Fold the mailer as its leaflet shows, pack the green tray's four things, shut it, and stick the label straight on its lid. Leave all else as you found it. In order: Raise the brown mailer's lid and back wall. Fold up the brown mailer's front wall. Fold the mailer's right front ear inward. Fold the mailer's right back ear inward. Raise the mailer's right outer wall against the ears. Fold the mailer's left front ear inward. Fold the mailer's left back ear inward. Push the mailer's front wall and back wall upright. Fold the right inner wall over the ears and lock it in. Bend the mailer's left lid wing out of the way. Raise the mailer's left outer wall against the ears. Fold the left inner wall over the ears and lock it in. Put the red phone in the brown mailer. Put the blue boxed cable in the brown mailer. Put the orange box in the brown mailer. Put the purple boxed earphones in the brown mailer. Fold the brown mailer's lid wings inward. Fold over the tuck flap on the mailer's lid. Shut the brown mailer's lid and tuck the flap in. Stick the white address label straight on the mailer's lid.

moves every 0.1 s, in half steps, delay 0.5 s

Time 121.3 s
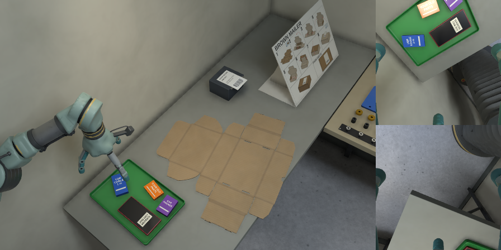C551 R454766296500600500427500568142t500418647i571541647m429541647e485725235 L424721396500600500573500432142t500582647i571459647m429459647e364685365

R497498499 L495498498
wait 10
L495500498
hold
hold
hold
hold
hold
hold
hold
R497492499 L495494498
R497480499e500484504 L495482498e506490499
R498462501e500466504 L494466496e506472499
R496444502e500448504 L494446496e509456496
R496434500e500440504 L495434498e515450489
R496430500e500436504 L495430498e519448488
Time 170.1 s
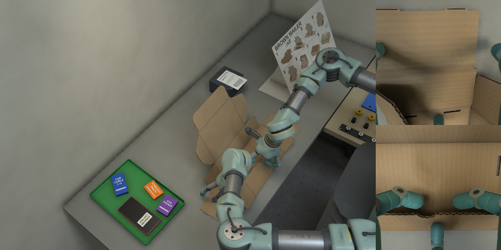C551 R548789438480597514591513540041t500471632i524515632m475513630e606709477 L513793402485599502402485512142t500582647i572459646m427459646e516721332

R572444480507500510500m502502502 Li483500505
R589434495493502490500t500499500i501500500m500501501 L506526493m517505505
R591432516481514482500t500494504i509505508m492506508 Li482501505
R586436533478532483500t500488512i513507513m485510513 Lm518505505
R573446545478548490500t500478514i519511513m477511512
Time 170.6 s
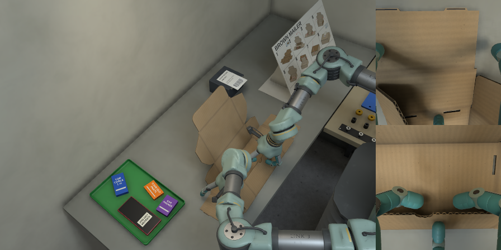C551 R550787438477596517590514541041t500471632i524515632m476515633e607707477 L513793402486599502402486512142t500582647i572458646m427458646e516721332

R562454554482558494500t500482509m484504505 Li481501505
R554460560482562494500m492500500
R550464561483562496500t500496500 Lm519505506
R538472549486548497500m500499499 Li480502505
R524482531
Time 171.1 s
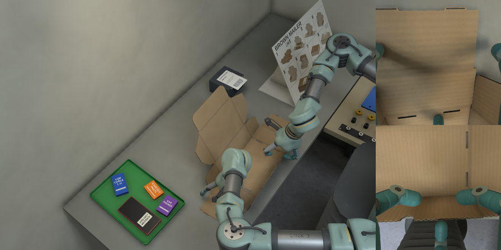C551 R565775438480597515593514535057t500465637i532518639m470523642e615698484 L513793402486599502402486512142t500582647i573458646m428459646e516721332

hold
R503496503499504498500 Li480502505m520505506
hold
R499500498
R508500503500508500500t500494500i505503500m495503500 L503522492i480502505
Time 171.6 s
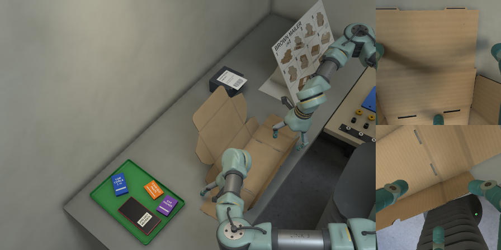C551 R577768449488599509599513494088t500447647i545526647m455527647e631697493 L513793402486599502402486512142t500582647i572458646m428459646e516721332

R532504515499534503500t500486500i513507500m487507500 L503508492
R560508529495562504500i512507500 L501492493t500494500i486504502m514505502
R579512538493582505500 L501476493t500488500i488507501m513506501
R590512542494592507500t500497500 L502466495498498505500t500488500i493508499m510506500
R592512542494594507500 L508468499499498494500t500491500i496506498m508506499
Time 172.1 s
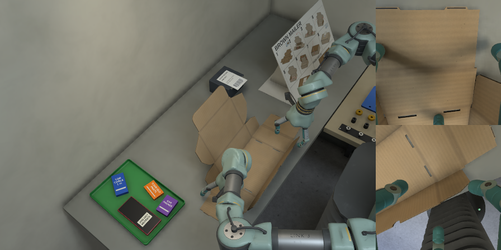C551 R578767450489599508599512488088t500447647i545526647m455526647e633697494 L513793402486599502402486512142t500582647i572459646m428459646e516721332

R593512541495594504500m499501500 L515480500499498483500t500494500i499502499m501502499
R593514541495594504500 L520492502500500474500t500495500i498502500m502502500
R584512538495586504500 L526500511499500472500t500501501i493504501m506503501
R559508527497560503500 L543500540t500505500i499500500m500500499
L560500570t500499500i497502500m503502500
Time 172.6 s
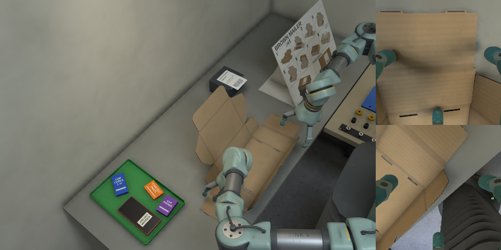C551 R586768455490599509590513458116t500434647i557533647m443533647e644701499 L513792401484599501402485512126t500573647i559463648m439464648e516719332

L575500594t500484500i484509500m516509500
L577502600t500497500i501500500m501500500
L573504595t500501499i505497499m496497499
L563510582
R501498497500500500500 L548518562i505497499
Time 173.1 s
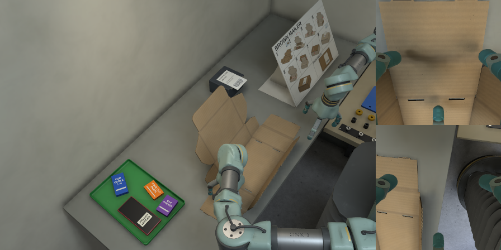C551 R605771464493599512544514411118t500433647i558533647m442534647e662707503 L518789403498600500401498511112t500568648i553469647m446469647e516720333

L532526541m498499500
L517530519
L509530505
L504530498
L501530497
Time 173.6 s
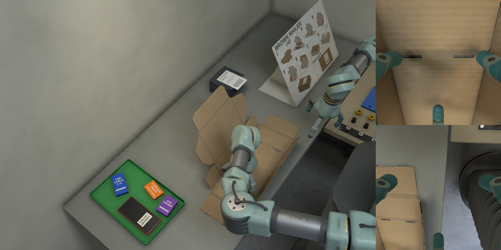C551 R606771465493599512539513409118t500433647i558533647m442534647e664707503 L532790422500600500401500511109t500564647i554469647m447469647e521722353

R499498498 L501530497
L500530496m498500501
hold
Li499499502m497500501
Li498499502
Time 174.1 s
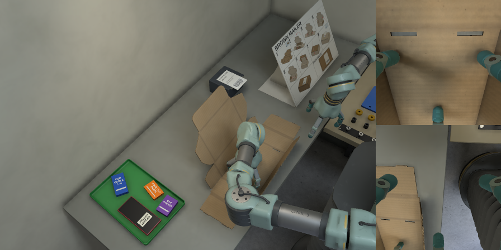C551 R606771465493599512539513409118t500433647i558533647m442534647e664707503 L536794427500600500401500511112t500564646i556468646m445468646e524725358

Lm496501501
Lt500501501
hold
R496500500 Li498500502m495501501
Li497499502
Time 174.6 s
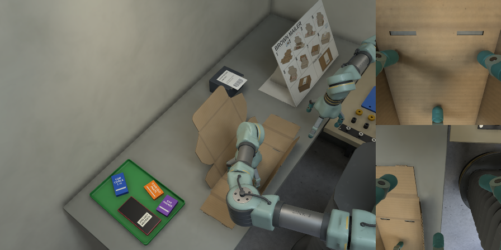C551 R607771465493599512539514409118t500433647i558533647m442534647e664707503 L536794428501600501401501511112t500564646i557468646m446467646e524726359

hold
Lm494501501
Lt500501500
hold
Lm493501500
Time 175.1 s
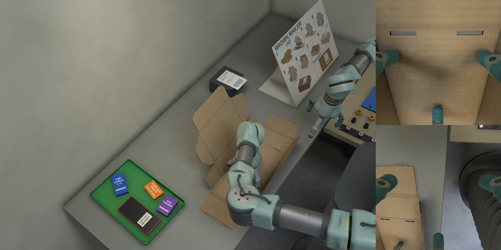C551 R606771465493599512539514409118t500433647i558533647m442534647e664707503 L536794428500600500401500511112t500564647i556468646m446468646e524725359

R492520497
R482548494 Li497499501
R475576491 Lm492500500
R470588491e462550492
R468568511 Lm492500499
R467536540 Lt500502499i497499501
R458504559497500497500 Lm492500499
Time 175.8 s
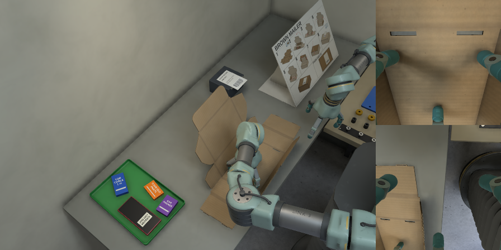C551 R606773464493599512539514409118t500433647i558533647m442534647e663708503 L536794428501600500401501511112t500564647i556468647m446468647e524725359

R447488559494500492500
R434484543491500489500 L502530495
R425484528490500487500m500499500 Li496499501
R420492510492502486500 Lt500501501m498500501
R418500496492502486500 Lm500500502
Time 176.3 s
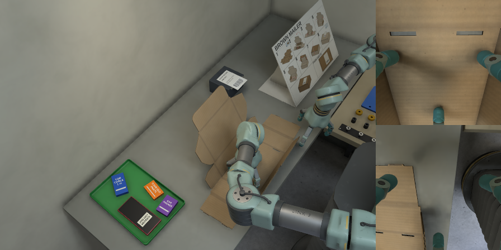C551 R600786467493599512539513409118t500433647i558533647m442534647e658715502 L536794428501600500401501511114t500564646i556468646m442468646e524725359

R422508479494500485500m498499500 Li495499502m501501502
R429516467494500485500m497499500 Lm501500501
R439520454495500487500m497500499 Lt500496500i492504501m508503501
R451520447495500489500m496500499 Lt500490500i485508501m516507501
R465516439495500489500 Lt500483500i476513500m525512501
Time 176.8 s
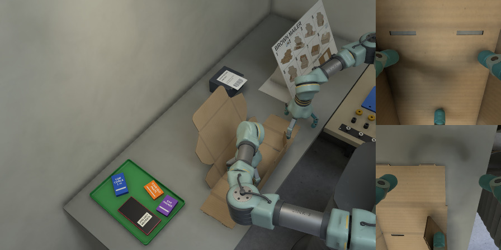C551 R589784474501600506540505409117t500433647i558533647m444534647e650713500 L536794428501600500401501511116t500565646i557468646m439468646e524725359

R481514434496500491500m497501499 Li477513501
R498514434497500493500 Lt500488501i481510501m519510501
R509516435 Lt500497501i490505502m511506501
R513512449m499502500 Lt500502501i496501502m505502501
Rm499503500 Lt500505500i500499501m501500501
